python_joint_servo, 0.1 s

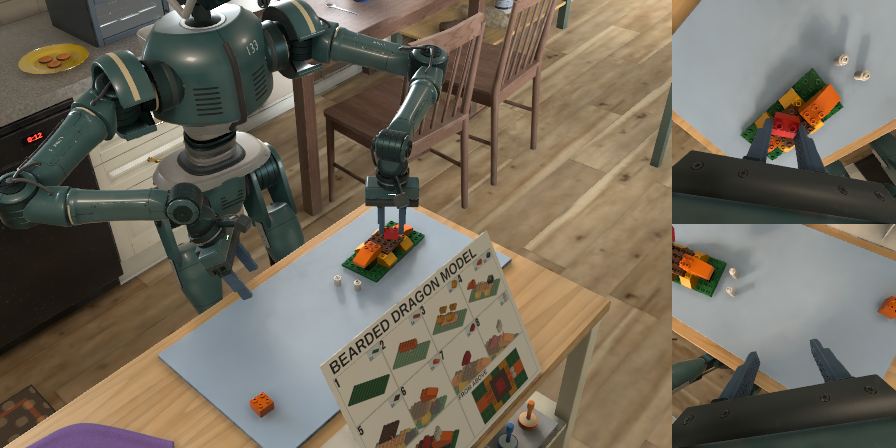R joints 70 62 -81 119 -104 61 6, 443 -182 122, 28 35 -89, 78 -63 0, 71. L joints 80 39 -90 97 -98 85 18, 470 161 95, 0 -1 -100, -65 -76 1, 30. Torso joints 441. Base. Camera 1428 -638 1088, -65 44 -62, 59 81 -4
right.servo_j([1.229, 1.090, -1.405, 2.085, -1.821, 1.061, 0.112])
right.gripper.move(0.071)
left.servo_j([1.393, 0.680, -1.564, 1.700, -1.713, 1.480, 0.317])
left.gripper.move(0.030)
torso.move(0.441)
base.move(0.000, 0.000, 0.000)

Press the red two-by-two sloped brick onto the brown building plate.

left.servo_j([1.393, 0.702, -1.571, 1.746, -1.716, 1.477, 0.176])
left.gripper.move(0.000)
